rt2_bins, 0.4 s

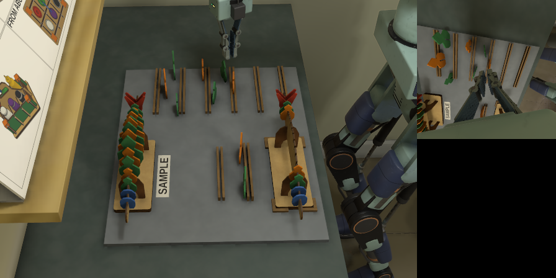R 498 -81 153, 0 0 -100, -94 -34 0, 8. Base. Camera 672 1150 1097, -6 -69 -72, -99 10 -1

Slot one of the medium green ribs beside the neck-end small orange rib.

0 137 91 112 127 129 104 238 128 128 128
